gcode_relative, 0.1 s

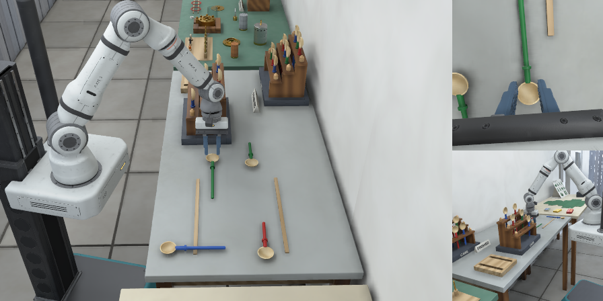R 465 228 913, 5 -20 -98, -97 -24 0, 30. Base. Camera 814 -1124 1969, -17 78 -60, 98 22 0

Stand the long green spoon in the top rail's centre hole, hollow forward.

G91 G1 X0.4 Y-2.7 Z-12.0
